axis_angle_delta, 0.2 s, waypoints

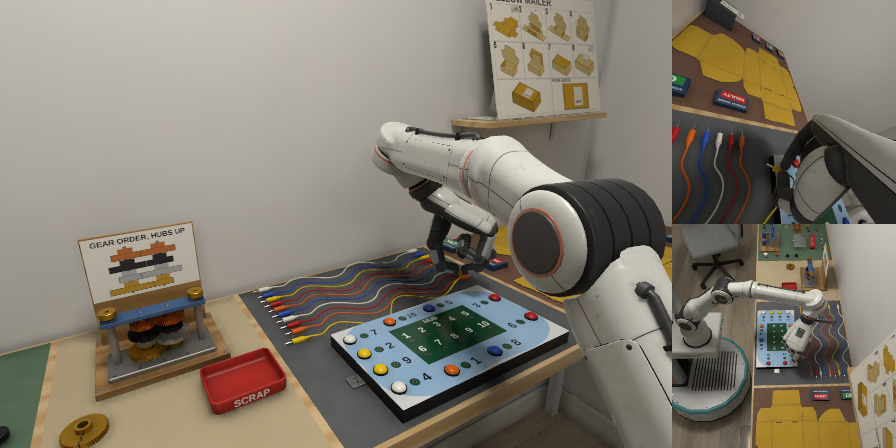R 632 -259 54, -5 4 -100, -54 -84 0, 0, tips 24 53 154, 26 77 157, 9 64 90, -14 61 80, -31 59 73. Base. Camera 91 312 419, 84 -45 -31, -48 -88 -3

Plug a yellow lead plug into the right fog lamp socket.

position: -0.9 2.3 1.3; rotation: 0.24 0.46 0.85 8.7; thumb: 0.1 0.6 -0.3; index: 0.1 -0.5 -0.3; ring: 0.0 0.0 -0.1; little: 0.0 0.0 0.0
base: 0.0 0.0 0.0
